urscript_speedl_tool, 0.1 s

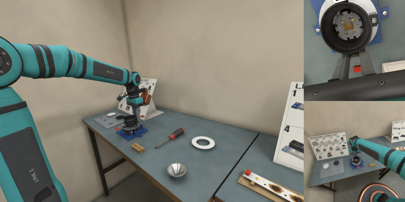R -125 317 795, 0 100 0, -65 0 76, 20. Camera 399, -3 28 96, 99 11 0

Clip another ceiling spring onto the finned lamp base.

speedl(in_tool([0.002, 0.006, 0.001, 0.00, 0.00, 0.00]), a=5)
rq_move(255)
